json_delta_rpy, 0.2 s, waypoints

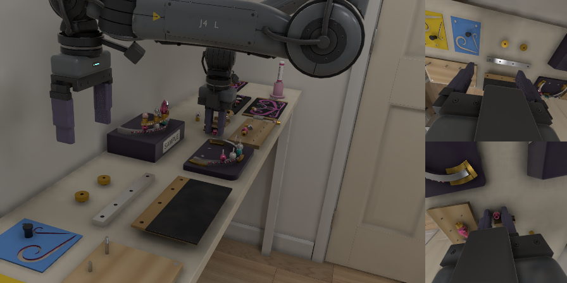R 345 -209 837, 0 0 -100, 100 0 0, 25. L 426 269 991, 0 0 -100, 0 -100 0, 94. Base. Camera 29 817 1247, 27 -88 -38, -94 -33 8

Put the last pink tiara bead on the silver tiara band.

{"right": {"position": {"x": -0.1, "y": 0.4, "z": -1.7}, "rotation": {"roll": 0.0, "pitch": -0.1, "yaw": 0.0}}, "base": {"forward": 0.0, "left": -0.1, "turn_left": 0.0}}
